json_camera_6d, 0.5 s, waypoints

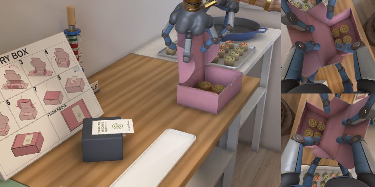R 243 -213 1460, -40 90 18, -57 -40 72, 81, tips 0 -50 179, 49 1 179, 0 50 179, -50 1 179. L 161 -158 1347, 3 59 80, 99 12 -13, 80, tips 0 50 179, 48 -1 179, 0 -50 179, -50 -1 179. Base. Camera 647, -1 -90 -43
{"right": {"position": [0.243, -0.213, 1.460], "rotation": [-0.722, -0.185, -0.667, -0.565, -0.399, 0.722], "gripper": 0.081, "thumb": [0.000, -0.050, 0.179], "index": [0.049, 0.001, 0.179], "middle": [0.000, 0.050, 0.179], "ring": [-0.050, 0.001, 0.179]}, "left": {"position": [0.161, -0.158, 1.347], "rotation": [0.167, -0.797, 0.580, 0.985, 0.115, -0.125], "gripper": 0.080, "thumb": [0.000, 0.050, 0.179], "index": [0.048, -0.001, 0.179], "middle": [0.000, -0.050, 0.179], "ring": [-0.050, -0.001, 0.179]}, "base": [0.000, 0.000, 0.000]}

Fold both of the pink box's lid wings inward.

{"right": {"position": [0.251, -0.219, 1.477], "rotation": [-0.575, -0.096, -0.813, -0.713, -0.429, 0.555], "gripper": 0.080, "thumb": [0.000, -0.050, 0.179], "index": [0.050, 0.000, 0.179], "middle": [-0.001, 0.051, 0.179], "ring": [-0.047, -0.003, 0.178]}, "left": {"position": [0.147, -0.149, 1.334], "rotation": [0.374, -0.759, 0.533, 0.927, 0.283, -0.247], "gripper": 0.080, "thumb": [0.000, 0.050, 0.179], "index": [0.052, -0.002, 0.179], "middle": [0.000, -0.050, 0.179], "ring": [-0.048, 0.004, 0.179]}, "base": [0.000, -0.001, 0.000]}
